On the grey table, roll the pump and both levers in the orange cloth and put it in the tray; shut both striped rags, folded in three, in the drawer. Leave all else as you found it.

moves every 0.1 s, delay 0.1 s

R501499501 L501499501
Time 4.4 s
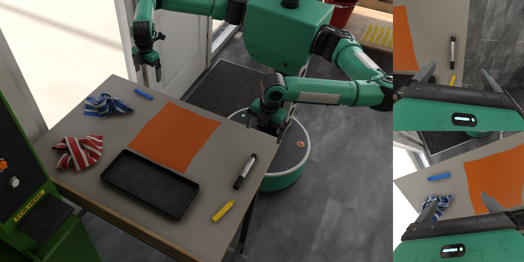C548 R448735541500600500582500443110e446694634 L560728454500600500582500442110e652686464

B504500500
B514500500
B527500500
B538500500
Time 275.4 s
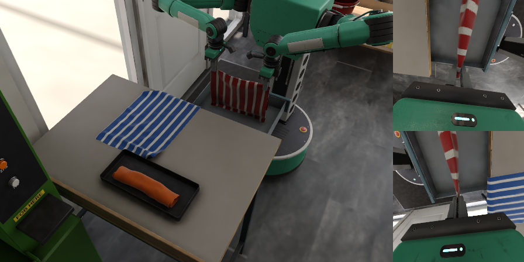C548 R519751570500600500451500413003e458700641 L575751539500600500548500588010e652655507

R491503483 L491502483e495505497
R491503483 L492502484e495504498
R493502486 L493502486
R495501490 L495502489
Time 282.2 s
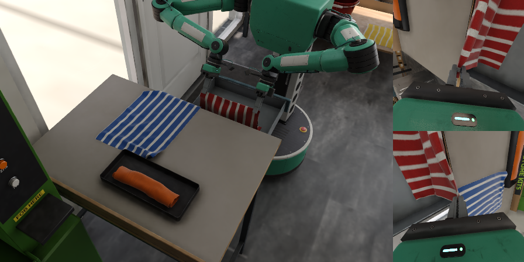C548 R509766551472581449461442429003e457713643 L565766521472582449540558571010e641675499

R511474520514500492500 L511474521515500492500
R512474522514501492500 L512474522514500492500
R513475523514501493500 L513475523513500493500e515486506
R514476525514500493500e501482500 L515476525513500493500e514488505
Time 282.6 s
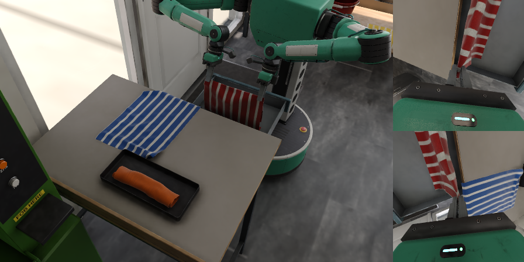C548 R514754561483594470454465418003e457703643 L570754531483594470545535582010e652666501

R514477526513500493500e501483501 L515477526513500493500e511492504
R514481525511500494500 L514481525511500493500
R513487523510500494500 L513487523510500494500
R511493520508500495500 L511493520508500495500
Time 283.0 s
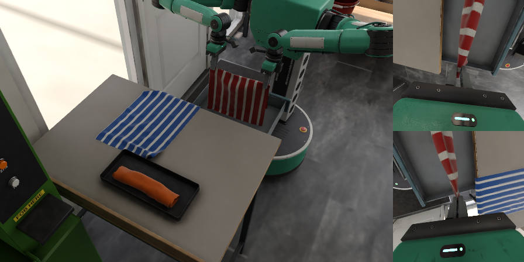C548 R520746571492599486452484413003e457698644 L576746542492599486548516586010e655663503

R510497517507500496500 L510497517507500496500
R509498516506500497500 L509499517506500497500
R509498516506500497500 L509499516505500497500
R508498515505500498500 L509498514504500498500
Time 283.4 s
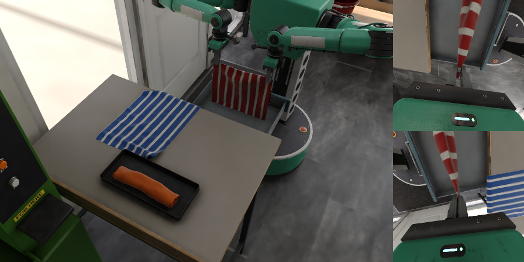C548 R523745578498600495452495412003e457697645 L580745549497600495548505587010e655664502

R507499513504500498500 L508498512504500498500e500499501
R506499509503500498500 L505499509503500498500
R504500505 L503500506502500499500
R502502502 L502502503
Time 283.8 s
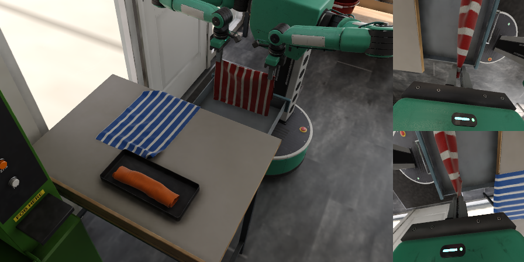C548 R525745582500600499452499412003e457697645 L582745552500600499548501587010e656663503

R501504500 L501505500
R500507499 L500507498
R498509497 L498508497
R496509493 L496509494
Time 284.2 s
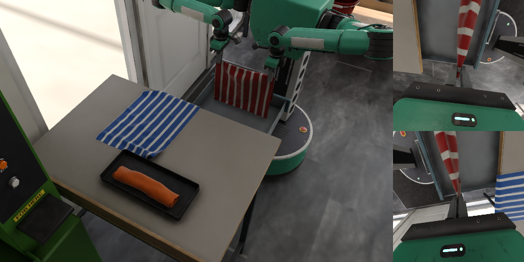C548 R525748582500600499452500412003e457698645 L582747552500600500548500588010e655665502

R495508490 L495509490
R494508487e502502493 L494508486
R492507484 L493507484
R492505485 L493506486
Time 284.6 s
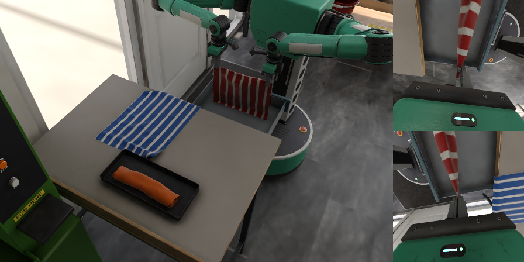C548 R522752576500600500452500412003e457700643 L579752546500600500548500588010e654668500

R494504489 L494505489
R497502495 L497502493
L500500498
R501499501
